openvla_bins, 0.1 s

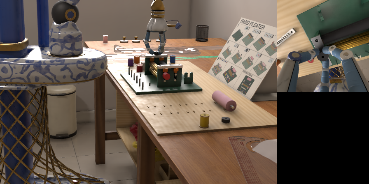R 81 -179 2019, -1 96 29, -61 22 -76, 20, tips 0 -18 146, 16 -2 145, -12 16 146. Base. Camera 1338, 2 -96 -29

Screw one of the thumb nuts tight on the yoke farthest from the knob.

128 128 128 128 129 128 8 128 128 128 128 128 128 128 128 128 128 128 128
